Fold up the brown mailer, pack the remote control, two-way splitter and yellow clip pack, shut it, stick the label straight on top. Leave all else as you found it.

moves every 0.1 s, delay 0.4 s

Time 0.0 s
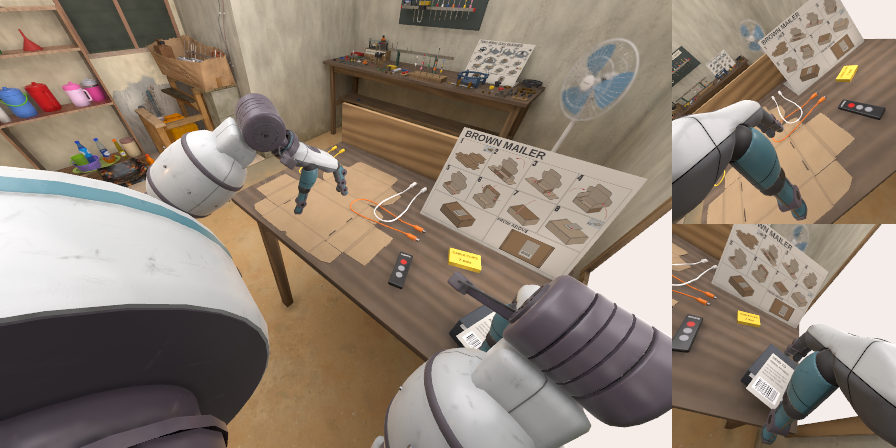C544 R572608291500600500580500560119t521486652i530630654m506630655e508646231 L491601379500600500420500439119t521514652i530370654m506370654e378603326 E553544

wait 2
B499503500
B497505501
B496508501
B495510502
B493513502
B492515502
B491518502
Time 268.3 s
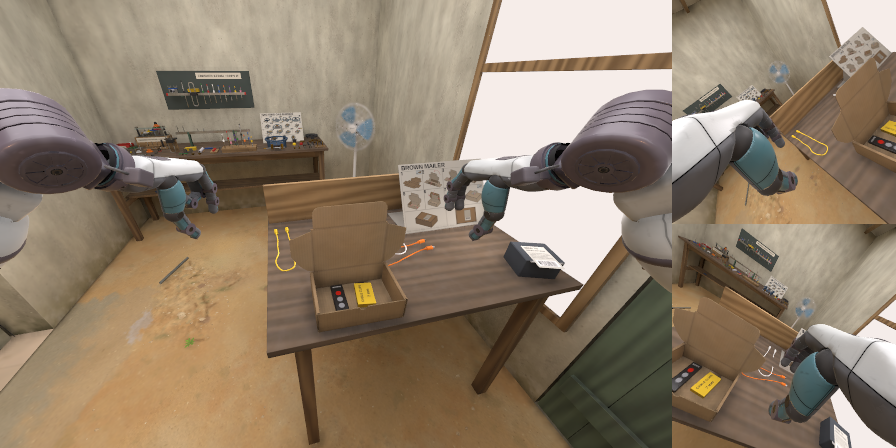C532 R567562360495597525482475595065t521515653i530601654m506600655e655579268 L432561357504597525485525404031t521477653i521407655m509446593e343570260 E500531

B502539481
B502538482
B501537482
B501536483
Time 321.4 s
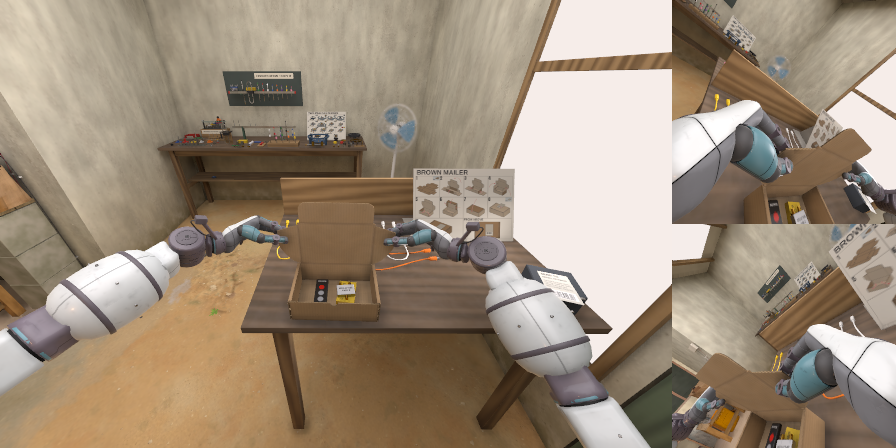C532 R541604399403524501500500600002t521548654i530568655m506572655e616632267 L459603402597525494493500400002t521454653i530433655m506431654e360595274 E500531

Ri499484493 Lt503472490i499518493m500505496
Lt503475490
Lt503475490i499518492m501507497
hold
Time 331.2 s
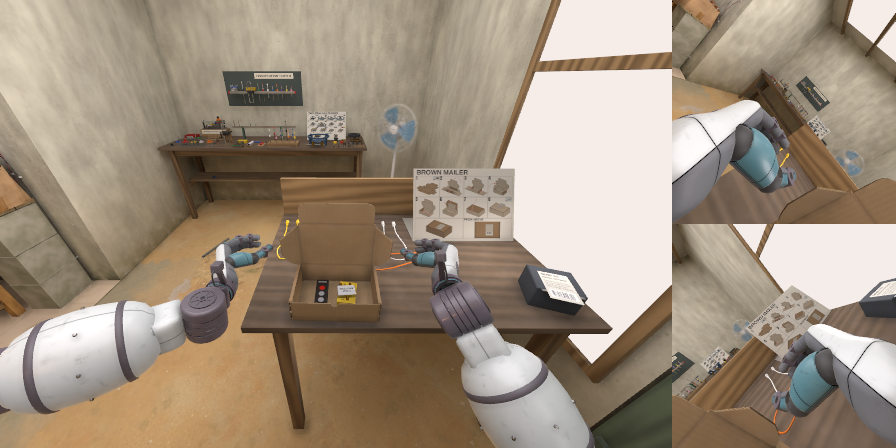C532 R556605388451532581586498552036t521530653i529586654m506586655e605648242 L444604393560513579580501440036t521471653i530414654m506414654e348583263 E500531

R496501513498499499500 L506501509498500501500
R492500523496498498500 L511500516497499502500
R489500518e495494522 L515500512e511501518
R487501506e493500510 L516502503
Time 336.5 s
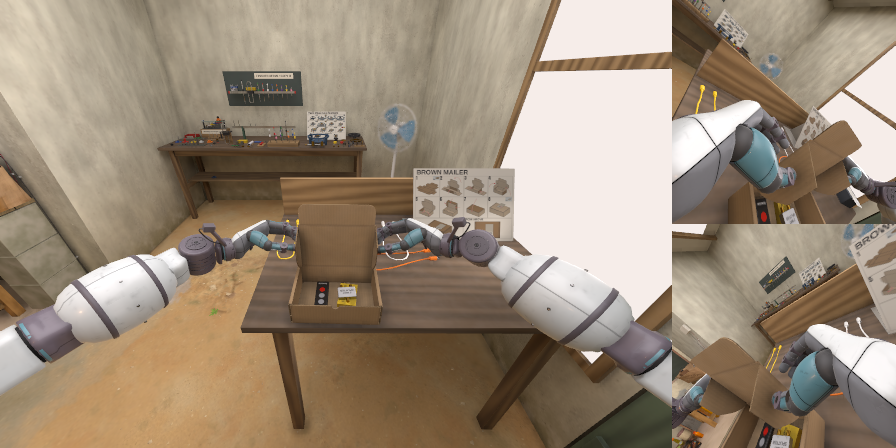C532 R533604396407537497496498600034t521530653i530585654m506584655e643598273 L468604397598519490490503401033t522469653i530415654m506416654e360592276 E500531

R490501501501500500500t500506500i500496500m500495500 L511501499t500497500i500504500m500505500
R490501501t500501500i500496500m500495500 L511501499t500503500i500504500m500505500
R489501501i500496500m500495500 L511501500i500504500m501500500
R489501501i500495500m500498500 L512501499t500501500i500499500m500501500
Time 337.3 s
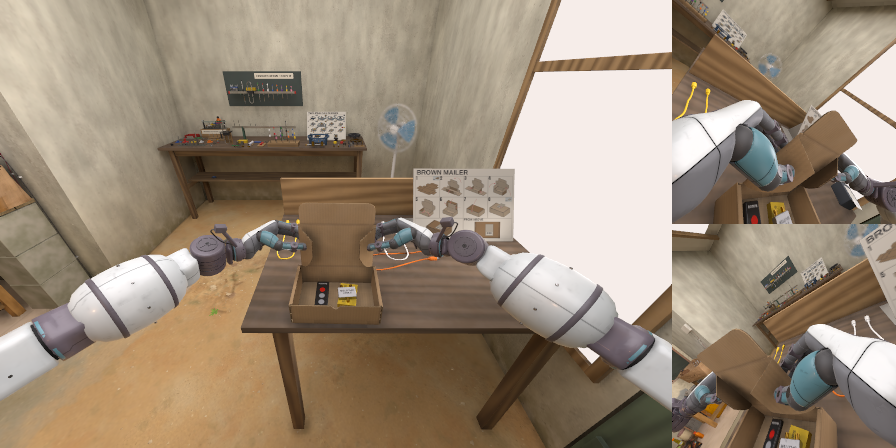C532 R525605397407537497496497600017t520537654i530575655m506573655e640599277 L476604397598519491490503401023t521467653i530424655m506425655e363593278 E500531

R496499500t503524493i500486495m500492497 Lt501497499i500504499m500503499
Rt503518494m500493497 Lt501496499
Ri499489496m500494497 Lt501495499i500503499
Rt502516494i499488496m500493497 Lt501495499i500503499
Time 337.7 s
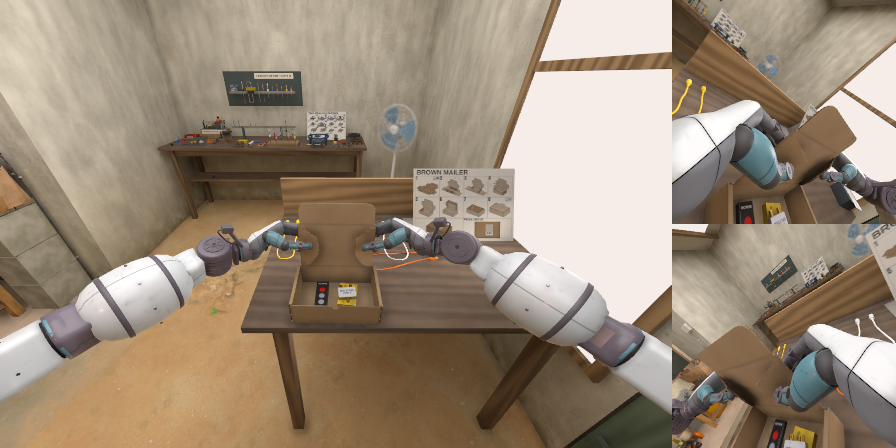C532 R522605397407537497496497600010t520541652i529572654m506571654e638599278 L479604397598519492491504401015t521461652i530425654m506426654e364594279 E500531

Rt502514496i500490497 Lt501494499i500504499m500502499
Rt502510497i500493497m501495498 Lt501494499m500503500
Ri500493497 Lt500493498i500504499m500503499
Lt500493498i500505499m500503499
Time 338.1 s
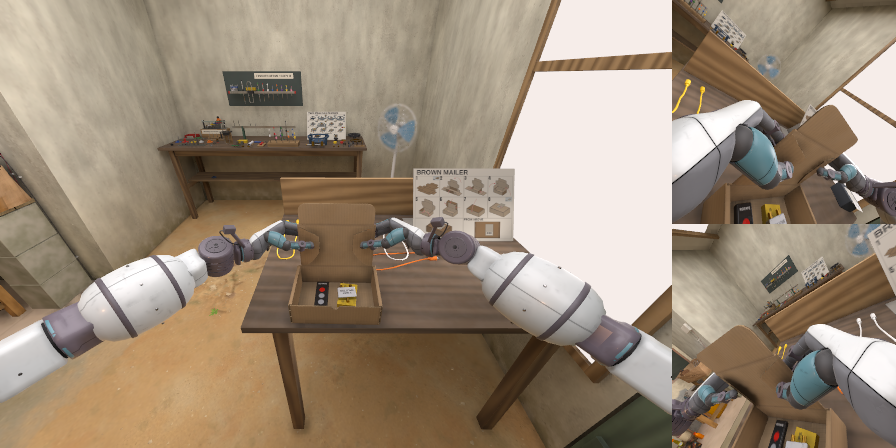C532 R522605397407537498496497600002t521546652i529569653m506569653e638599278 L480604397598519492491504400011t522459652i530427653m506428653e364594279 E500531

Lt500493498i500506499m500504499
R500500502t501512496 Lt501492498
R500500505t501513496i500492497m500494497 L500500503t501490497i500506498m500504499
R500499508501499500500 L501500507500499500500t501488497i500507498m500504499
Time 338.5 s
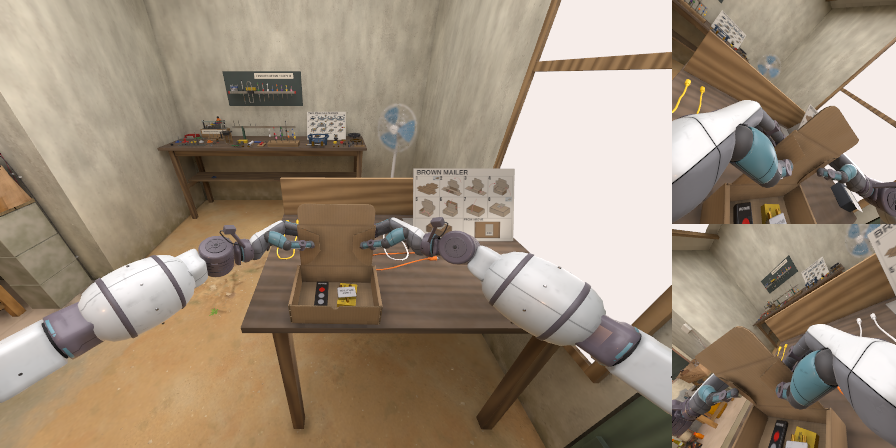C532 R522605397407537498496497600003t521546652i529569653m506569653e638599278 L480604397598519492491504400005t522455651i530430652m506430653e364594279 E500531

R500500510 L501500508t501487496i499508497m500505498
R500500509500499500500 L501500506500499500500t501486496i499509497
Rt502515495i500490497m500493497 L500500503t501485495i499510497m501506498
Lt502484495
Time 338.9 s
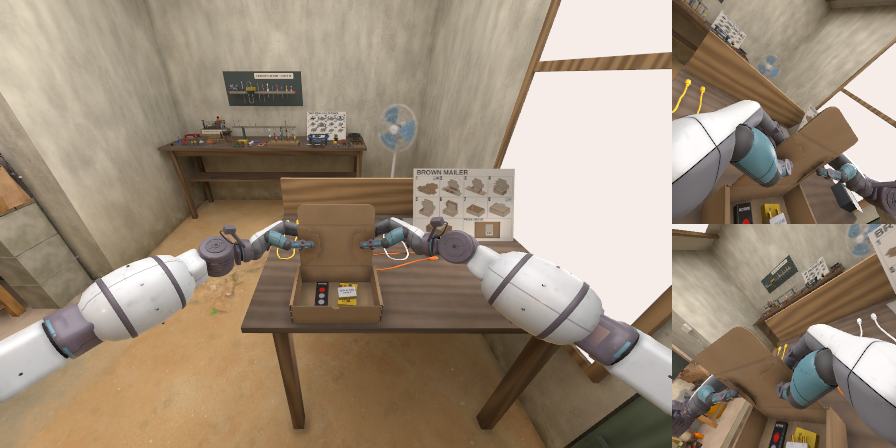C532 R522604398407537497496497600002t520546652i529569653m506569653e637600280 L480604398598519492491504400004t521456651i530431653m506431653e365594280 E500531

Rt501513496i500492497m500494497 Lt502482494i500511496m501507498
Rt502515495i500490496m501493497
Rt501509497i500494498m501496498 Lt501488496i500507497m500504498
Rt500502500i500499500m500499500 Lt500498499i500501499m500501499
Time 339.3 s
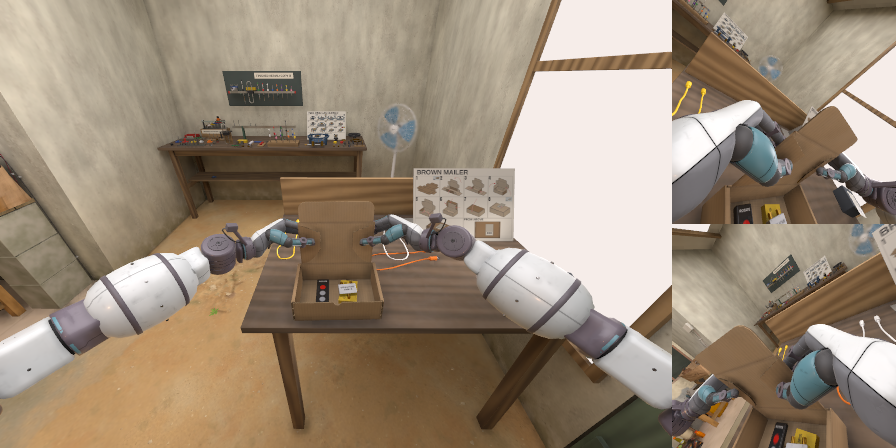C532 R522604401407537496494496600002t520546652i530568654m506568653e635600281 L480604400598519494493504400003t521455652i529431653m506432654e365594281 E500531

R499500500t500499500i500501500m499501500 Lt500501500i500499500m500499500
Lm500499500
Ri500501500m500501500 Lt500501500i500499500m500499500
Rt500500499i500501500m500501500 Li500499500m500498500
Rt500497500i500504500m500504500 Lt500503500i499496500m500495500
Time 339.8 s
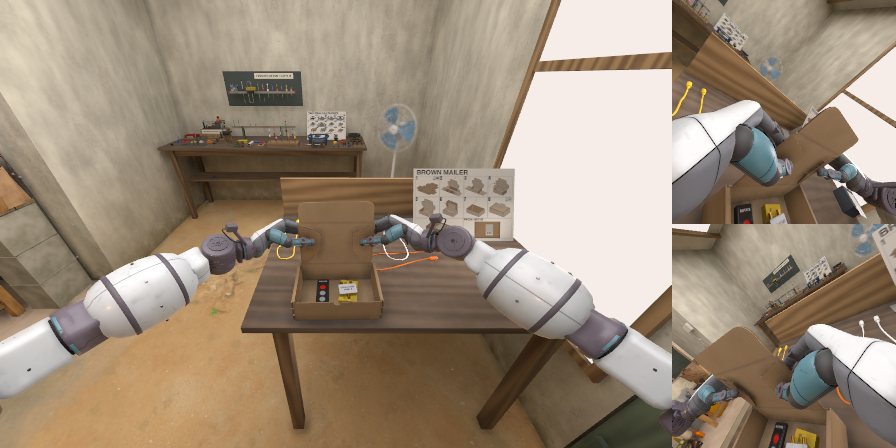C532 R522604401407537496495496600005t520544653i530569654m506569654e635600281 L480604400598519494493504400006t521457652i530431653m506431654e365594281 E500531

Rt501491500i499510500m500510499 Lt500507501i500491501m500490500
Rt502486501i499515500m501515500 Lt500508501i500490501
Rt502484500i499515500m501513500 Lt500507501i501491501
Rt502487500i500507501m500507501 Lt501505500i500497500
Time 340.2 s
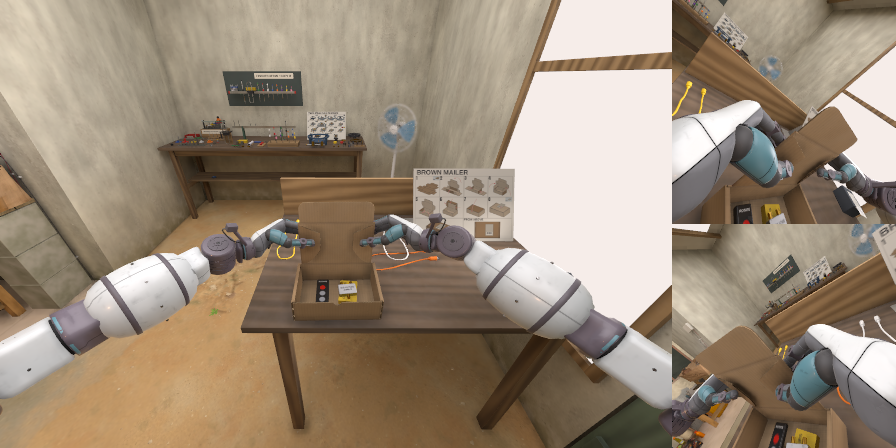C532 R522604401407537496495496600010t520542652i530572654m505571654e635600281 L480604400598519493493504400011t521459652i529428653m506429654e365594281 E500531

Rt501492500 Li500501500
Ri501498500
Rt501500500 Lt500499500
Rt500502500 Lt500498500
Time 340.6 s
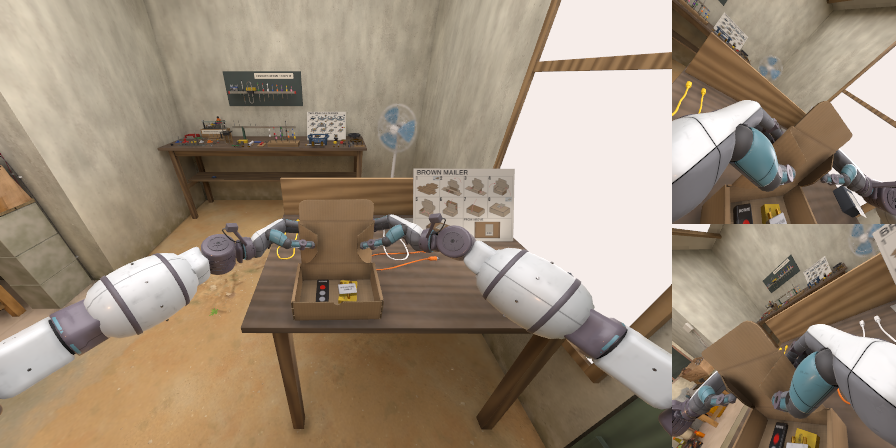C532 R522604401407537496495496600044t522523653i529588655m506587654e635600281 L480604400598519493493504400030t521469653i530418654m506420654e365594281 E500531

Rt500504500
R505500501t500504500 L496500500t500499500m500499500
R516500502499499500500t500505500 L484500500499499500500t500494499i500503499m500501500
R529500502498498500500t500505500e507497493 L471500500498498500500t501489498i500507498m500503499
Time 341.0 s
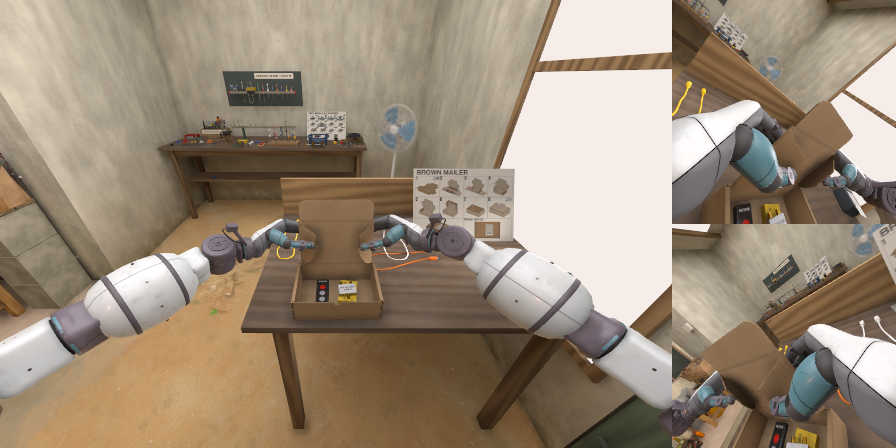C532 R522604401407537496495496600045t522521653i530586654m506587654e635600281 L480604400598519493493504400029t521469653i529419654m506420654e365594281 E500531

R538500500e511497488 L461499498t501486497i500509498m500504499
R540494498e514495486 L460500497501501501500t501491498i500506499
R536482496t499502500e515490489 L467503499505504503500i500502500
R529466498e515483494 L479502502509508505500t499508503i500493502m500496502
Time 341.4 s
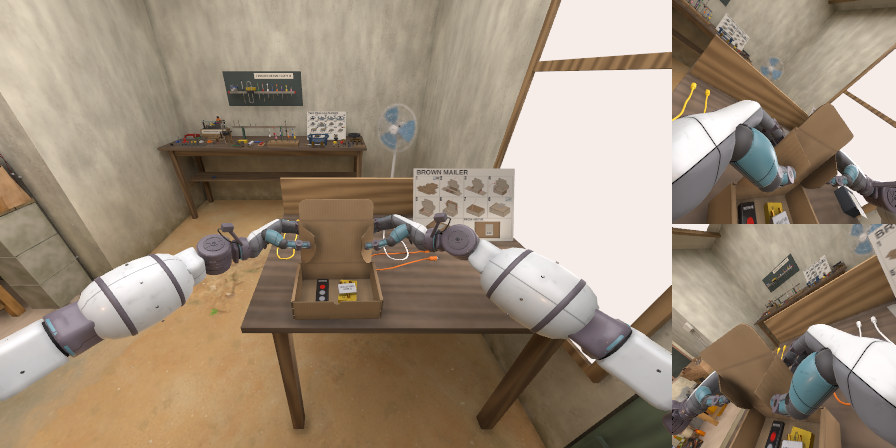C532 R531605401407537494493498600039t522527653i530586654m506587654e637600279 L471604400598519495494503400019t522462652i529423653m506422653e363593278 E500531

R520456500501500499500e513478500 L491504505512510507500
R510454500504501498500e511478502 L499503507513511508500t499507502
R501459500509503495500 L502503507513511508500
R495469499512505492500 L503503506513511508500
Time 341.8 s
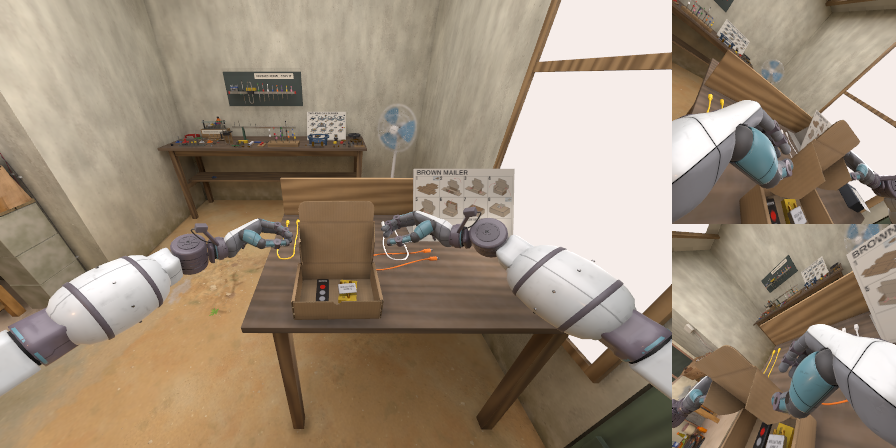C532 R544597401407537494493498600037t521529653i530586654m506587654e643595275 L459605400597524491488509401013t522458651i529425653m506423654e360595274 E500531

R491479499514505491500 L503503505513511508500
R489485499515505491500 L502502506513512509500e515493521
R489488499515506491500 L502504506512512509500e515491521
R489487499515506491500 L503503506512511508500e515492520
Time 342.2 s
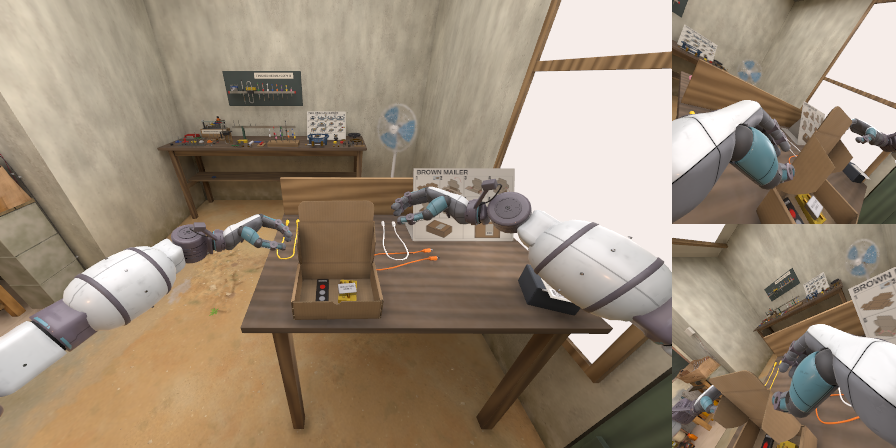C532 R545580401410544503497487599037t521529653i530586654m506587654e648586275 L459607402591538482470526408024t521464653i529420655m506420655e367596281 E500531

R488488499515505491500 L503503505513511508500
R488487499515505491500 L502503505513511509500
R487487499515506491500 L503503506513511509500
R488488499516506491500 L503504506513511508500
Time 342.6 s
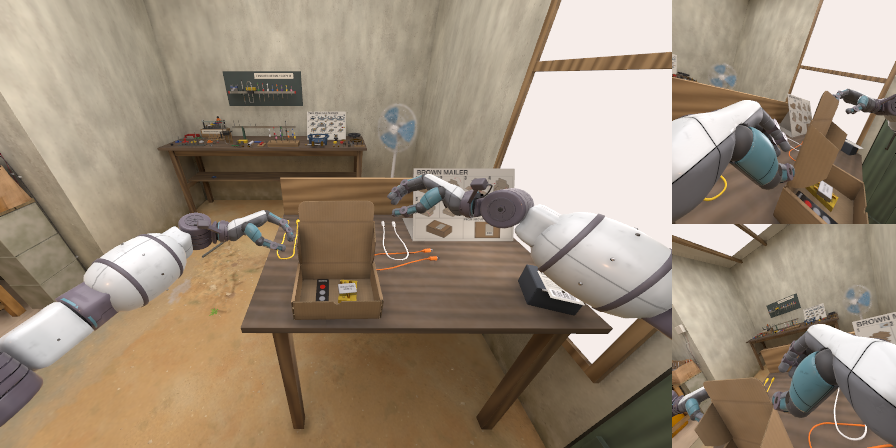C532 R540573401419554524502462593037t521529653i530586654m506587654e650582274 L460609404580555475449538423024t521464653i529420655m506420655e374594290 E500531

R489489499516506491500 L503503505513511508500
R488488499515506491500 L503503504512511509500
R488488499515506491500 L503503504513511509500
R488489499515505491500 L503504505513511508500
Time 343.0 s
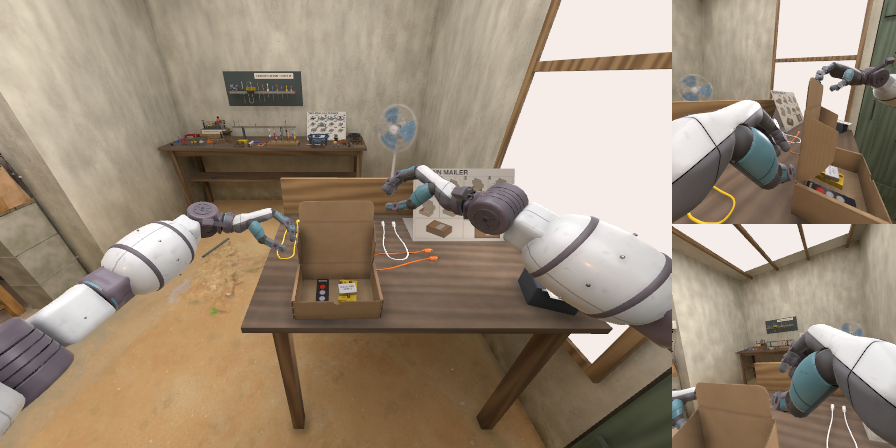C532 R536568401428557541502444583037t521529653i530586654m506587654e647588275 L460611406569568475435544438024t521464653i529420655m506420655e380591298 E500531

R488489500515505491500 L503504505513512508500
R488489499515506492500 L505504504513512509500e512486513
R488489499515506492500 L510506504512511509500e512487512
R488490499516506491500 L518508504510509507500e515493512
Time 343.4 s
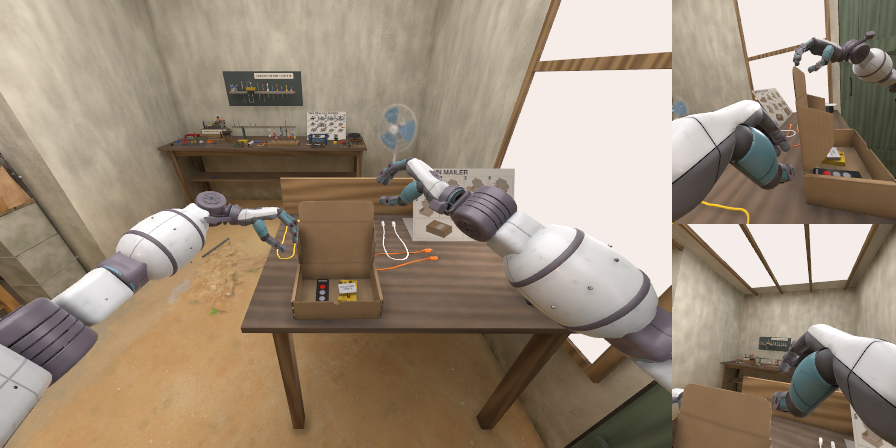C532 R532563402440554559500427568037t521529653i530586654m506587654e639599277 L461613408556580479421545459024t521464653i529420655m506420655e386587304 E500531

R487490500516506491500 L533514505507506505500e521501511
R484491501514506491500 L543517505e524506511
R474493502512505492500 L548518504501501501500e526508510
R463498503510503494500e463520514 L546518503e525509508
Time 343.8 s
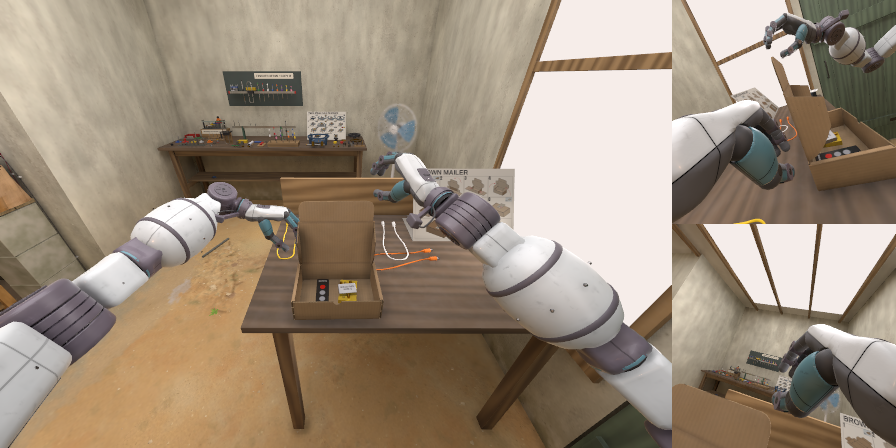C532 R527557402455544577494412547037t521529653i530586654m506587654e630609279 L467617411542590487410540482024t521464653i529420655m506420655e392583310 E500531

R457501504e460517516 L542516500e522509506
R456502504e460514516 L537515496e515510502
R457504503501500500500e462511515 L531514490e507511498
R465504502 L523511486
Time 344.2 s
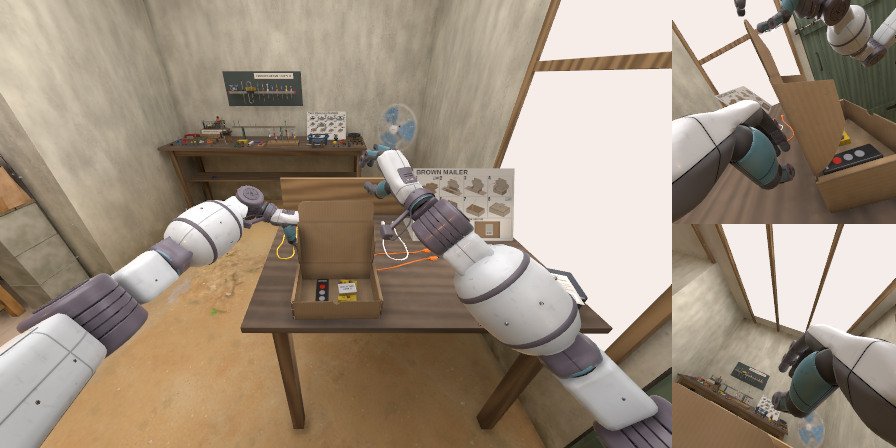C532 R515555403464535586487406532037t521529653i530586654m506587654e616618283 L487625412540591487409538484024t521464653i529420655m506419655e403586314 E500531

R482501501 L511505486
R495500500 L504501488
L501500493
hold
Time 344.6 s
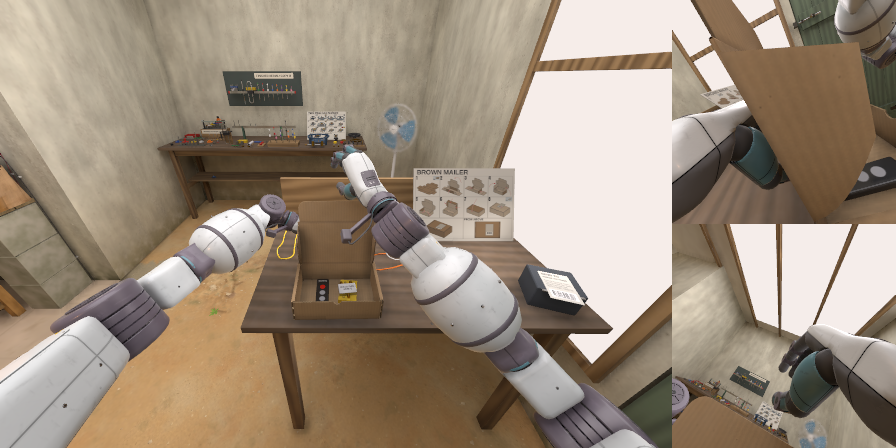C532 R500556404464534587487406531037t521529653i530586654m506587654e600623290 L498630409540591487409538484024t521464653i529420655m506419655e408590314 E500531

hold
L500500500
R500504500
R501513500499498500500
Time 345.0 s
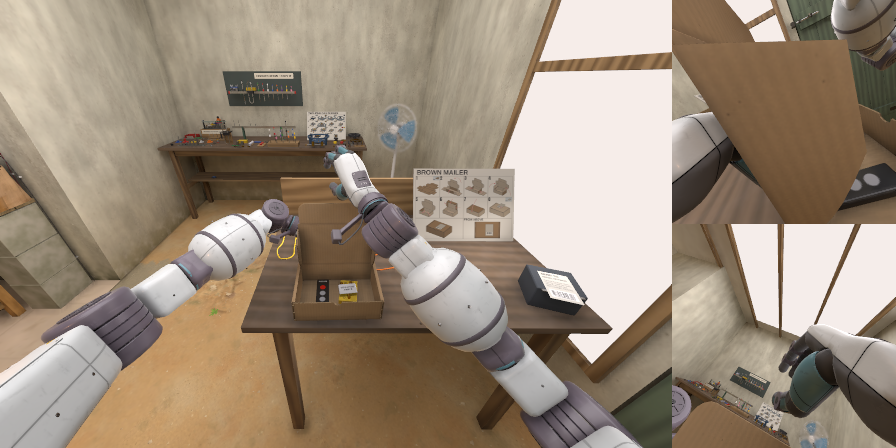C532 R498556404464534587487406531037t521529653i530586654m506587654e599624290 L499631406540591488409538484024t521464653i529420655m506419655e405592312 E500531

R501519498
R501515492500499500500
R500510486
R500507484
